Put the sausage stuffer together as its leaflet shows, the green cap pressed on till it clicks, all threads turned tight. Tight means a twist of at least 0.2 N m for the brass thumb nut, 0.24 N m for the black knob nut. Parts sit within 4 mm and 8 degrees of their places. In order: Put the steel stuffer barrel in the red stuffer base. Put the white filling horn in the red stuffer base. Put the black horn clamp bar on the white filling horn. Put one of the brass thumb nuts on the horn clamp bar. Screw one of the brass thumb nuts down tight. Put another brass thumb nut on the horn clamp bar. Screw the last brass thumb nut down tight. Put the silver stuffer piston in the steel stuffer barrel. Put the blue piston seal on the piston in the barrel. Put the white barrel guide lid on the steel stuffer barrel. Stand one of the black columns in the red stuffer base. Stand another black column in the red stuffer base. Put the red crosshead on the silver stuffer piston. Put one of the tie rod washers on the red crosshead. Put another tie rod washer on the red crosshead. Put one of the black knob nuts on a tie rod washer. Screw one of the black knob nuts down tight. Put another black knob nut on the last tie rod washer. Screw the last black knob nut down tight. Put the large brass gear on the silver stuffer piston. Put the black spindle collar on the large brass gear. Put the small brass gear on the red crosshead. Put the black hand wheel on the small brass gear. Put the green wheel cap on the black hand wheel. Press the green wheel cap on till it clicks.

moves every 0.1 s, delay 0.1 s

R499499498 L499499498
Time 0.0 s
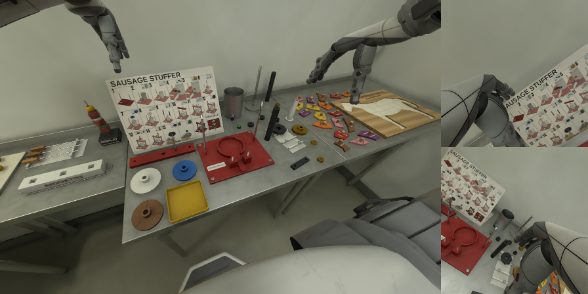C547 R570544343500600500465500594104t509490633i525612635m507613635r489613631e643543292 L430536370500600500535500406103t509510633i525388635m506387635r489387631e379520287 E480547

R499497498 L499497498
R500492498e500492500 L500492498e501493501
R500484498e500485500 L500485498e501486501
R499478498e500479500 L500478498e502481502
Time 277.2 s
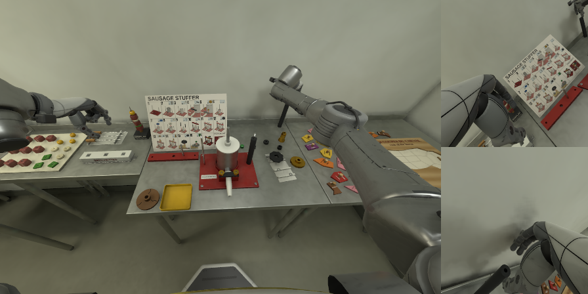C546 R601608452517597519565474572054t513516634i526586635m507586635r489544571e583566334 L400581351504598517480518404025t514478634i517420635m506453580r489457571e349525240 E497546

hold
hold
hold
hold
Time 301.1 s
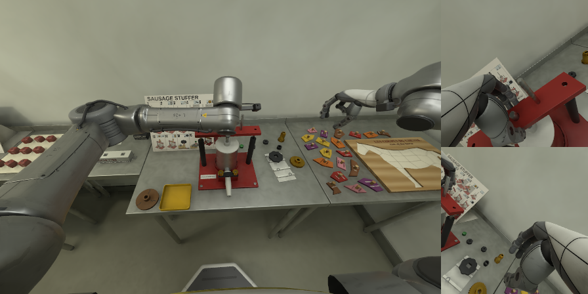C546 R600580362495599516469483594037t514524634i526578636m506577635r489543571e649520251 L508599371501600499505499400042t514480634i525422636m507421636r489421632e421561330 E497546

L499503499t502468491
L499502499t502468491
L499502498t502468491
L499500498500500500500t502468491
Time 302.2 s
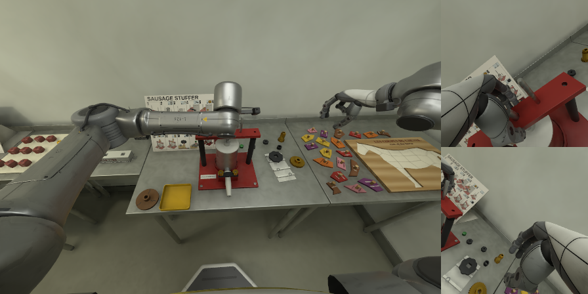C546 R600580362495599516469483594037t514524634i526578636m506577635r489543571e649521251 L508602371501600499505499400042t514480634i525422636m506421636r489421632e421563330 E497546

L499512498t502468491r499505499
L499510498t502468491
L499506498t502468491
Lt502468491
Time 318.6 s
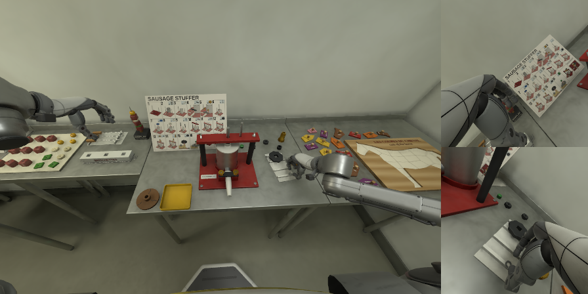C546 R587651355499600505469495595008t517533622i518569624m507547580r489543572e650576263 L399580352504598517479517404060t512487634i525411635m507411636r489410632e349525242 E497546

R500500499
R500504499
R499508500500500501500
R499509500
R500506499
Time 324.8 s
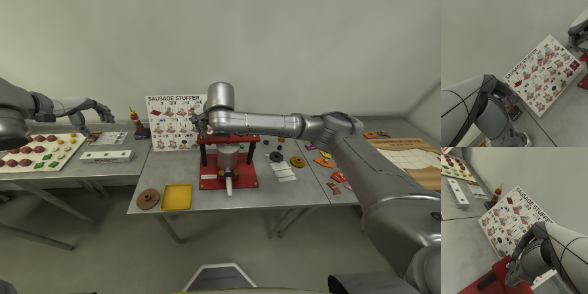C546 R481603370495600502446496584000t518539622i519562624m507548570r489545562e584571333 L400580352504598517479517404060t512487634i525411635m507411636r489410632e349524241 E497546

R500503499
R500504499
R501504499
R502503499
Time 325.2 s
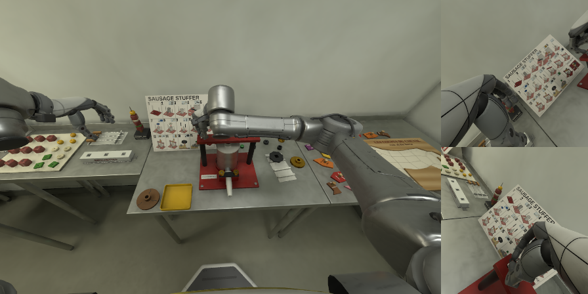C546 R481605370495600502446496584000t518539622i519562624m507548570r489545562e584572333 L400581352504598517479517404060t512487634i525411635m507411636r489410632e349524241 E497546

hold
hold
hold
R501503498
R501507498
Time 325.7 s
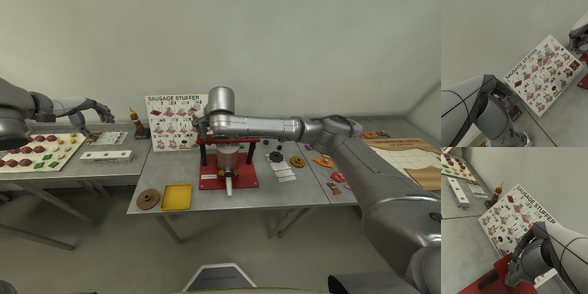C546 R481606370495600502446496584000t518539622i519562624m507548570r489545562e584573333 L400581352504598517479517404060t512487634i525411635m507411636r489410632e349524241 E497546

R502506498
hold
hold
hold
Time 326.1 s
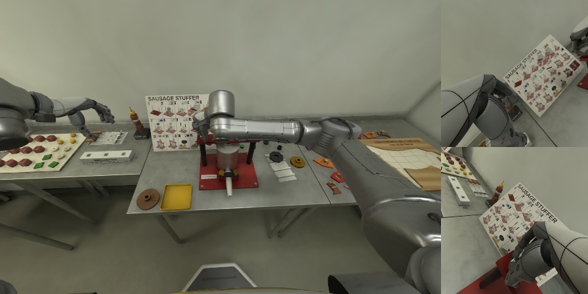C546 R481608369495600501446496584000t518540622i519562624m507548570r489545562e584574332 L400581352504598517479517404060t512487634i525411635m507411636r489410632e349524241 E497546

hold
hold
R502499499
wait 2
Rt500504499r500501500
Rt500501499i500498498m500500502r500500502
Rt499495500i499504499m500499506r500499506
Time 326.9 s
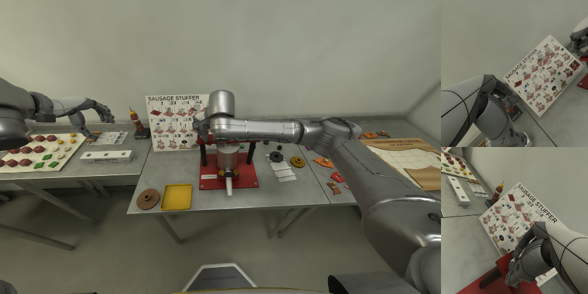C546 R481608370495600502446496584000t518540622i519563624m507548570r489546562e585574332 L400581351504598517479517404060t512487634i525411635m507411636r489410632e349524241 E497546

Rt499491500i499508499m500500507r500497508
Ri499508500r500498507
Rm500500502
Rm500500502
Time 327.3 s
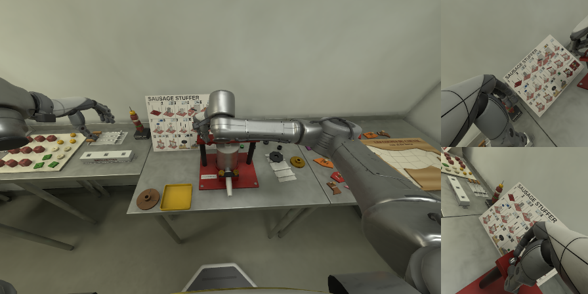C546 R481608370495600502446496584012t516531622i518571624m507547578r489543571e585574332 L400581352504598517479517404060t512487634i525411635m507411636r489410632e349524241 E497546

hold
R501497499m500500502
R501493499
R501489499
R501491499
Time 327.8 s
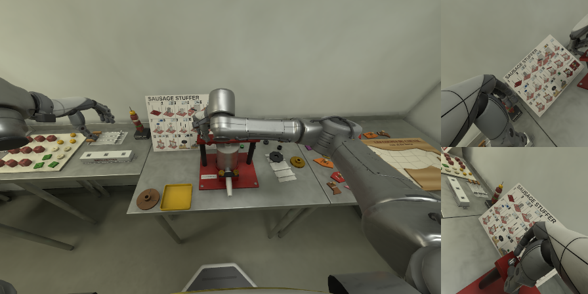C546 R481605370495600502446496584012t516531622i518571624m507547580r489543571e584573333 L400581352504598517479517404060t512487634i525411635m507411636r489410632e349524241 E497546

hold
hold
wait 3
Rt499497504i499505505
Rt497486510i498517511
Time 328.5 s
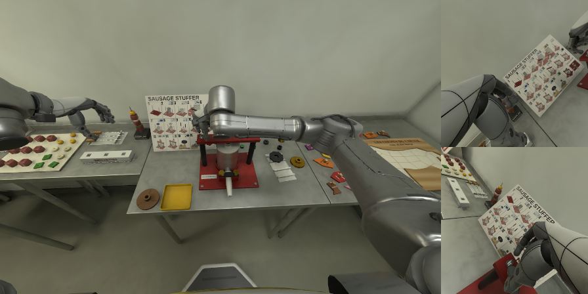C546 R481604370495600502446496584016t516529625i517575627m507547580r489543571e584572333 L400581352504598517479517404060t512487634i525411635m507411636r489410632e349524241 E497546

Rt494471512i498531511
Rt494467507i500533505
Rt496474500
Rt498487498
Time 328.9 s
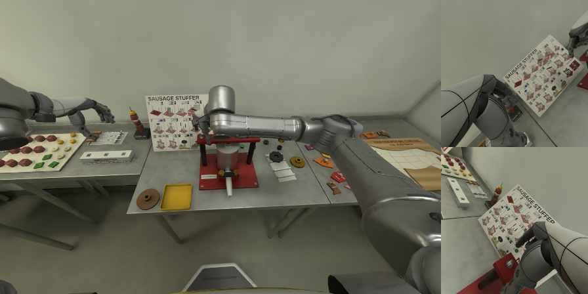C546 R481604370495600502446496584067t510496635i516609635m507547580r489543571e584572333 L400581352504598517479517404060t512487634i525411635m507411636r489410632e349524241 E497546

Rt499494499i500503500
hold
hold
R504490503t501504501i500498501
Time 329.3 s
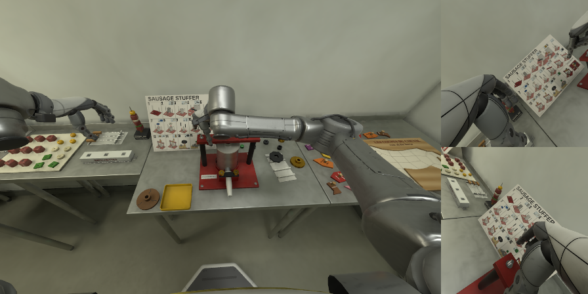C546 R481604370495600502446496584073t509490633i516611635m507547580r489543571e584572333 L400581352504598517479517404060t512487634i525411635m507411636r489410632e349524241 E497546

R507483510t501508501i500496501
R513488526500501500500t502511501i500493501
R519497540500502499500t502511500i500491500
R523503547t502510500i500490500e506492500
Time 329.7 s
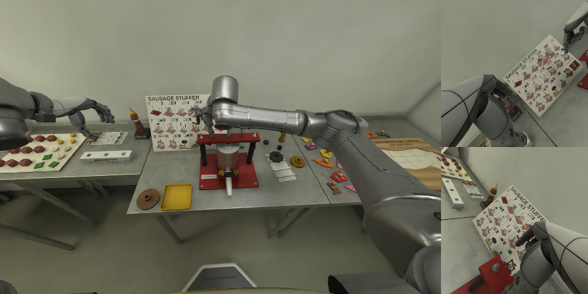C546 R486601380496600501447497585057t511502634i516603636m507547580r489543571e586569333 L400580352504598517479517404060t512487634i525411635m507411636r489410632e349525241 E497546

R526504546500502500500t502510500i500490500
R535505538t501505500i500490500
R544504530501502500500t501504500i500491500
R549505525501503500500t501503500i500497500
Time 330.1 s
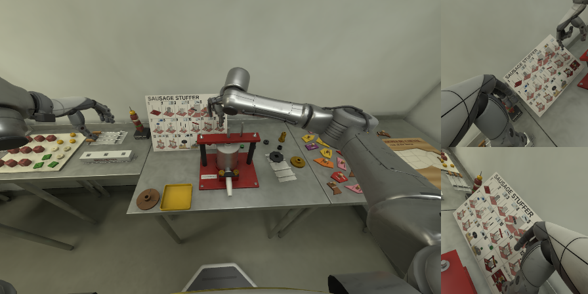C546 R500603397497600501449498586042t512510634i516590636m507547580r489543571e592566331 L400580351504598517479517404060t512487634i525411635m507411636r489410632e349524241 E497546

R550505522501503499500t501503500i500498500
R550506522500503499500t500501500i500498500
R549506522t500505500i500493499m500500498r500501498e520496491
R549505522500502500500t500501500i500499500m500500501r500501500e518495492
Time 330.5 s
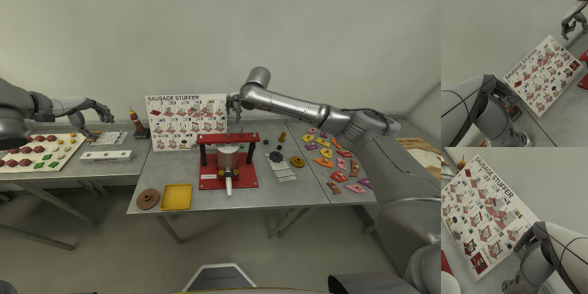C546 R520606407498600501452498588037t513513634i516586636m507547579r489543571e602566327 L399580351504598517479517404060t512487634i525411635m507411636r489410632e349524241 E497546

R550505521500503499500t500502500i500498500m500500501e515496493
R550507520500503499500t500499500i500503500r500500501e513498493
R549511518
R545521509500502499500
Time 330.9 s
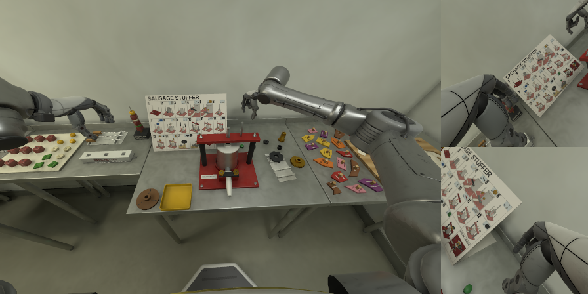C546 R541609416498600500455499589036t513515634i516586635m507547580r489544571e609564324 L399580351504598517479517404060t512487634i525411635m507411636r489410632e349524241 E497546

R540532499
R537539492501502499500
R534541489
R533541488500501500500
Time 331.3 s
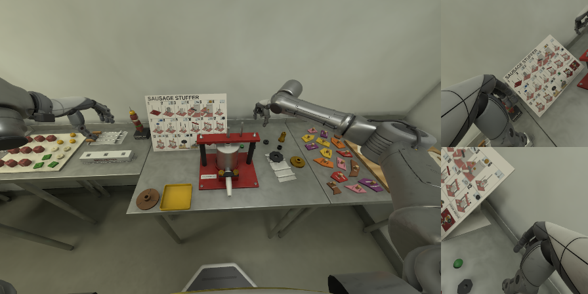C546 R557625415500600501457499590037t513514634i516587635m507547580r489544571e616571317 L399580351504598517479517404060t512487634i525411635m507411636r489410632e349524241 E497546

R532541489500501500500
R528539491500501500500
R521534493500501500500e504512492
R511527496
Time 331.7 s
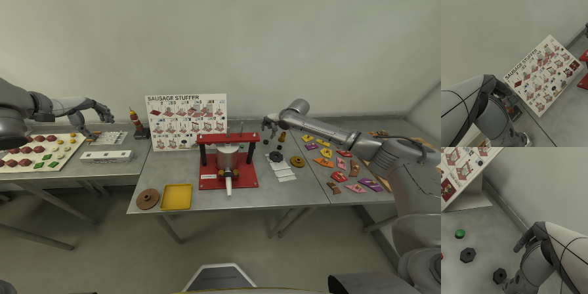C546 R568641411499600500458500591037t513514634i516587635m507547580r489544571e621578311 L399580352504598517479517404060t512487634i525411635m507411636r489410632e349524241 E497546

R504520498
R500511498
hold
hold
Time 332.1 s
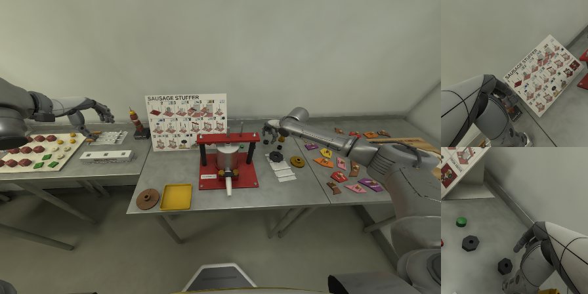C546 R569647411500600500458500591037t513514634i516587635m507547580r489544571e620581310 L399580351504598517479517404060t512487634i525411635m507411636r489410632e349524241 E497546

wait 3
R500499500
R499499500
hold
hold
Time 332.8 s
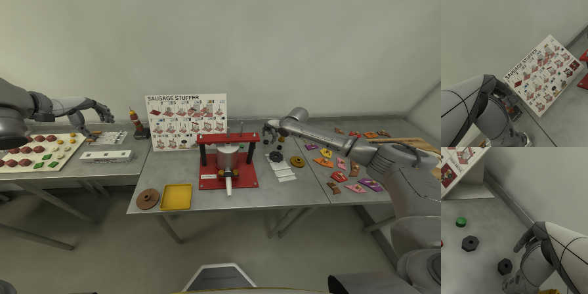C546 R569647411500600500458500591037t513514634i516587635m507547580r489544571e620581310 L399580352504598517479517404060t512487634i525411635m507411636r489410632e349524241 E497546

hold
R500507499t501503500i500497500
R499514499t501506500i500493500
R499516499t502509500i500490500
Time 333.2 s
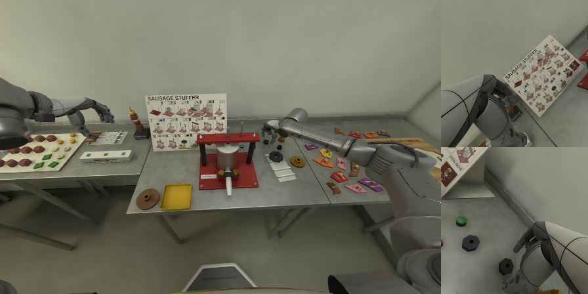C546 R569650411500600500458500591033t513517634i516584635m507547580r489544571e619582311 L399580352504598517479517404060t512487634i525411635m507411636r489410632e349524241 E497546

R500513499t502509500i500489500
Rt501508500i500489500
R500501498t501508500i500490500
Rt502509500i500495500
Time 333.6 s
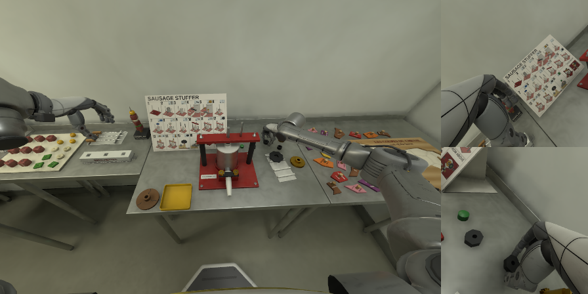C546 R569654411500600500458500591017t515526634i516572636m507547580r489544571e618584310 L399580351504598517479517404060t512487634i525411635m507411636r489410632e349524241 E497546

Rt500501499i500497499
Rt500505498i501492497m500500498r500500498
Rt500510497i502486496m500500496r500500497
Rt501513497r500500497
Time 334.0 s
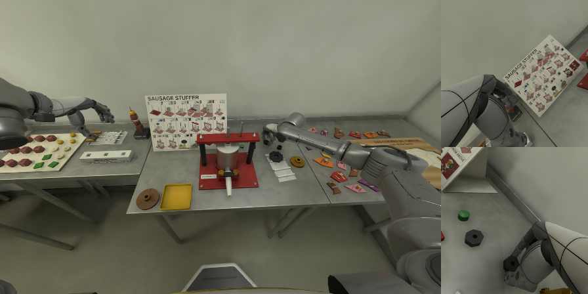C546 R569654411500600500458500591016t515526634i516570635m507548578r489544569e618584310 L399580352504598517479517404060t512487634i525411635m507411636r489410632e349524241 E497546

Rt501514497i502487497m500500497r500500497
Rt501515497m500500497r500500497
Rt501514497m500500497r500500497
R500497499t501514497m500500497r500501497
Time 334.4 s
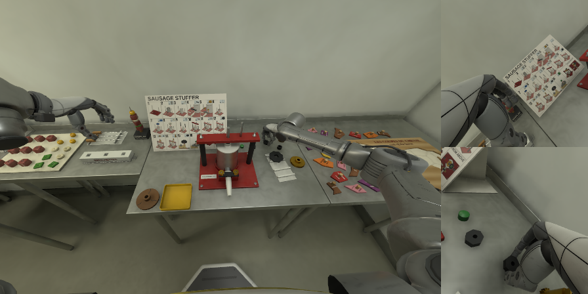C546 R569654411500600500458500591015t515527634i517570635m507548574r489544565e618584310 L399580351504598517479517404060t512487634i525411635m507411636r489410632e349524241 E497546

R500487499t501514497i502486496m500500497r500501497
R499475497t501514497m500500497r500501497
R494463491t501514497m500500497r500501497
R488456484500499500500t501513497m500500497
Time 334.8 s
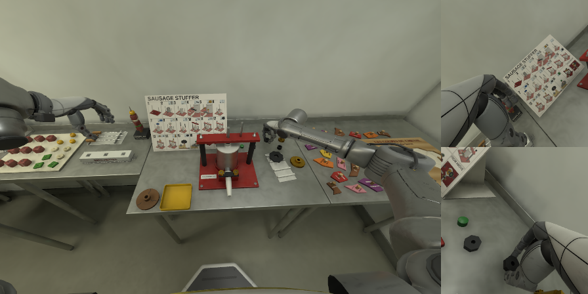C546 R567645410500600500458499591015t515527634i517570635m507548570r489545561e621580310 L399580351504598517479517404060t512487634i525411635m507411636r489410632e349524241 E497546

R485452480t501513497m500501498r500501499
R485453479499499500500t501514497m500501498e510476499
R485453480499498500500t501514497e508475501
R484453480t501513497e506475502
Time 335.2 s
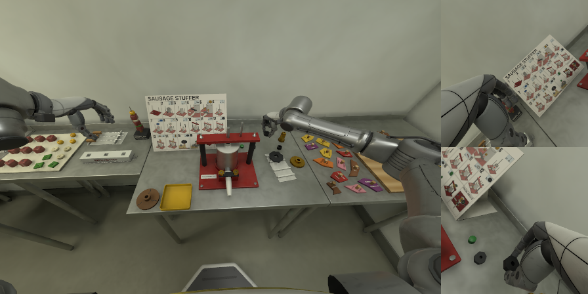C546 R560623401500600501456499590016t515527634i517570635m507549567r489546560e626571308 L399580352504598517479517404060t512487634i525411635m507411636r489410632e349524241 E497546

R482455478499498500500t501513497
R480457474499498500500t501513497
R476463470499498500500t501514497
R473468466499498500500t501514497
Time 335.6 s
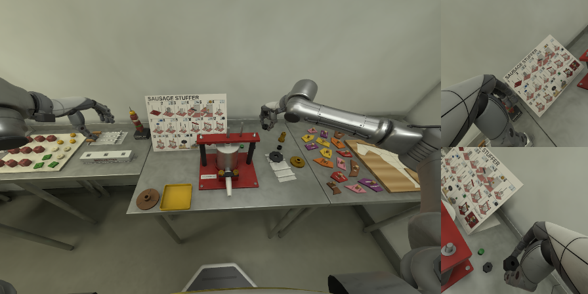C546 R552608391500600501455500589016t515527634i517570635m507549567r489546560e629563307 L399580352504598517479517404060t512487634i525411635m507411636r489410632e349524241 E497546

R472470465499497500500t501513497
R472472465499497500500t501513497
R475476468499498500500t501513497
R479483473499498500500t501514497
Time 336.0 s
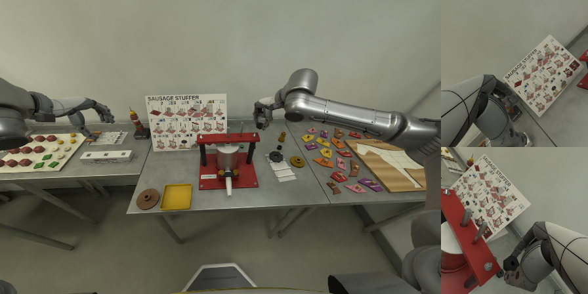C546 R540595376501600501452500588016t515527634i517570635m507549567r489546560e629558309 L399580352504598517479517404060t512487634i525411635m507411636r489410632e349524241 E497546

R487497484t501514497
R495509493t501513497
R500509498t501513497
Rt501513497
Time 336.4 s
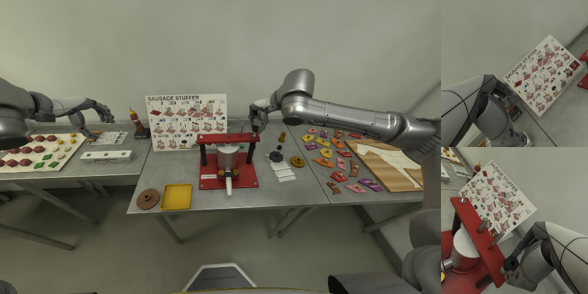C546 R537597373501600500451500587016t515527634i517570635m507549567r489546560e628559309 L399580352504598517479517404060t512487634i525411635m507411636r489410632e349524241 E497546

Rt501514497
Rt501514497
Rt501513497
R501500499t501513497
R502502499t501513497
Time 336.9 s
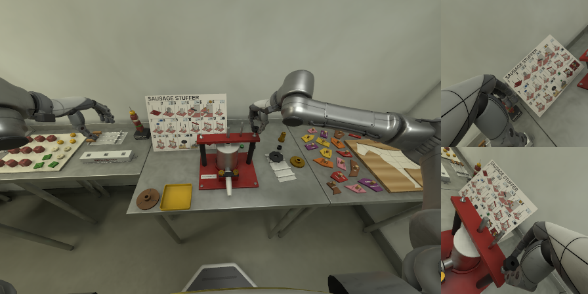C546 R537598373500600500451500587016t515527634i517570635m507549567r489546560e628560309 L399580352504598517479517404060t512487634i525411635m507411636r489410632e349524241 E497546

R502503498t501514497
R501503498t501514497 L501499499
R501503498t501513497
R501504499t501513497
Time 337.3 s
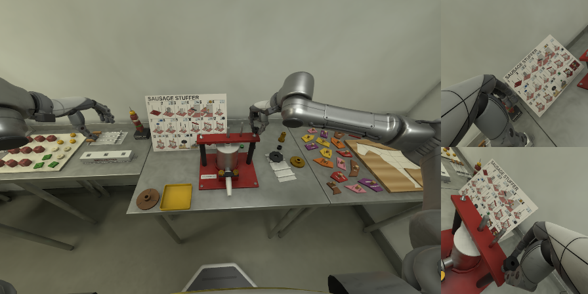C546 R537599373500600500451500587016t515527634i517570635m507549567r489546560e628560309 L399580352504598517479517404060t512487634i525411635m507411636r489410632e349525241 E497546

R501504499t501513497
R500504499t501514497
Rt501513497
Rt501513497
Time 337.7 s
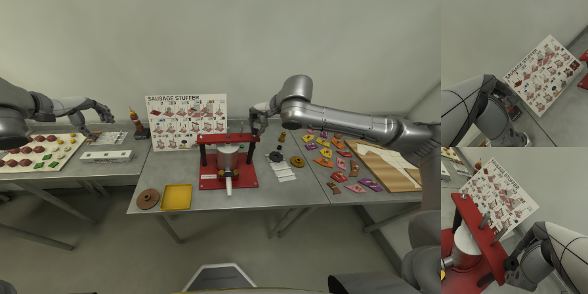C546 R537601373500600500451501587016t515527634i517570635m507549567r489546560e628562309 L399580352504598517479517404060t512487634i525411635m507411636r489410632e349525241 E497546

Rt501513497
Rt501514497
R501499499t501513497
R501501499t501513497
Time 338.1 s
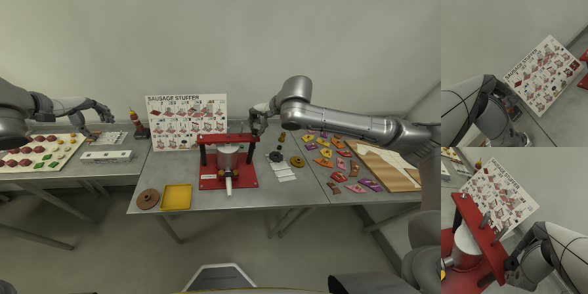C546 R537601373500600500451500587016t515527634i517570635m507549567r489546560e628562309 L399580352504598517479517404060t512487634i525411635m507411636r489410632e349525241 E497546

R501503499t501513497
R501503499t501514497
R501503499t501513497
Rt501513497
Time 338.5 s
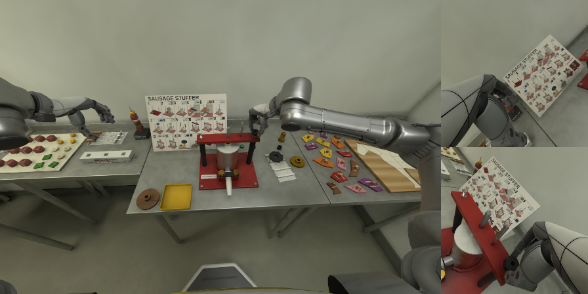C546 R537602373500600500451500587016t515527634i517570635m507549567r489546560e628562309 L399580352504598517479517404060t512487634i525411635m507411636r489410632e349525241 E497546

Rt501514497
Rt501513497
Rt501513497
Rt500510498i501490497
Rt500503499i500496499
Rt500499500i500501500
hold
Ri500501500
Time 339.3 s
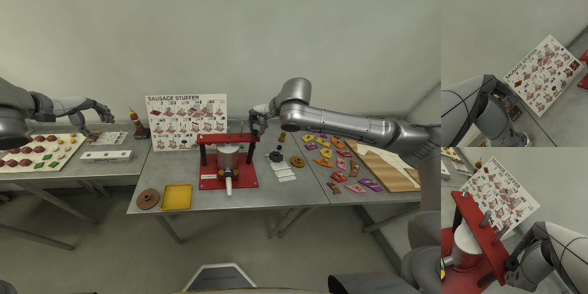C546 R537602373501600500451500587018t514526634i516572636m507549567r489546560e628563309 L399580352504598517479517404060t512487634i525411635m507411636r489410632e349525241 E497546

Rt500499500
Rt499497500i500503500
Rt499496500i500504500
Rt500498500m500500501
Ri500503500m500499506r500498505
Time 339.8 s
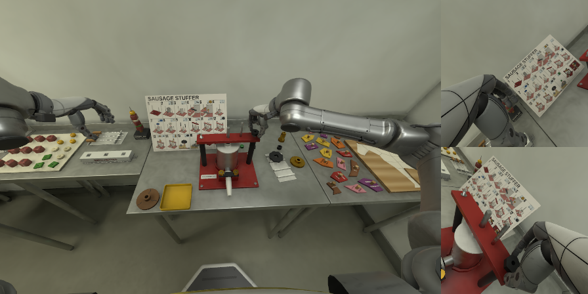C546 R537603373500600500451500587023t514522634i516576636m507549568r489546560e628563309 L399580352504598517479517404060t512487634i525411635m507411636r489410632e349525241 E497546

Rt500502500r500499506
R501499498m499500506r500499506
R500498497m499500506r500499506
R492498492m499500506
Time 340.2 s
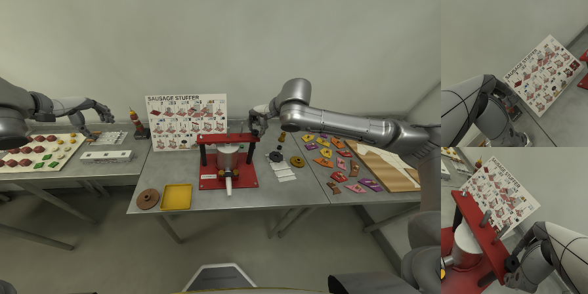C546 R537603373500600500451500587022t514524634i516577636m507548574r489545567e628563308 L399580352504598517479517404060t512487634i525411635m507411636r489410632e349525241 E497546

R484499487m500499504r500499503
R491500483m500500502
R503499483m500500501r500500501
R513499492
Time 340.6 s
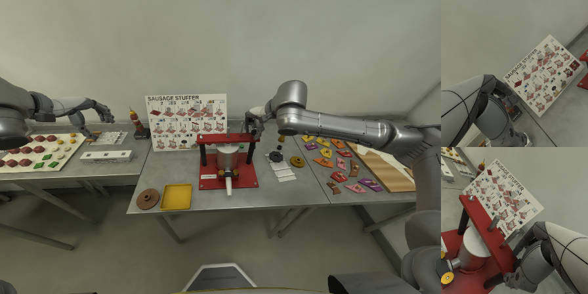C546 R534602367501600500451500587022t514524634i516578636m507547579r489543571e628564308 L399581352504598517479517404060t512487634i525411635m507411636r489410632e349524241 E497546

R517499502
R518500508e509492492
R521500511i498497499
R523500511500501500500i498491499
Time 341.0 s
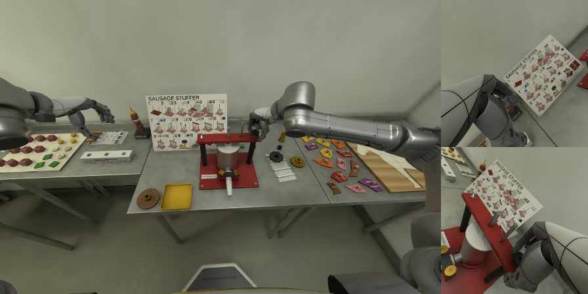C546 R539602369500600500450500587026t514524634i518586636m506547580r489544571e632561305 L400581352504598517479517404060t512487634i525411635m507411636r489410632e350525242 E497546

R520500510i499487498
R505499518i500487498
R488499525i500495499
R480499517i500501501
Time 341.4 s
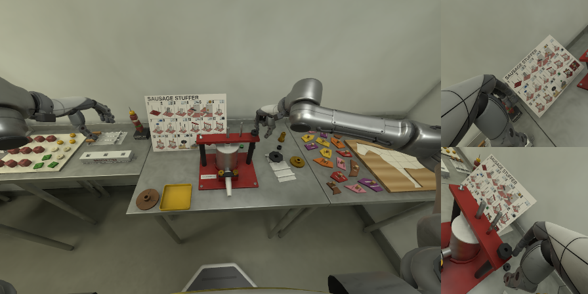C546 R542602376500600500450500587020t514524634i516574634m507547580r489544571e628561308 L399580352503598517479517404060t512487634i525411635m507411636r489410632e348525241 E497546

R481500501i500503501
R484499491
R483499487
R480499488t502510499
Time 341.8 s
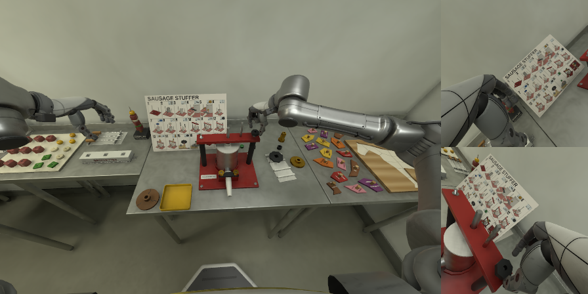C546 R536603377500600500450501587030t513515635i516577635m507547580r489544571e625563311 L399580352504598517479517404060t512487634i525411635m507411636r489410632e348524241 E497546

R482499488t502513499
R495499480t503514499
R511500473t502512499
R520499481t500501500
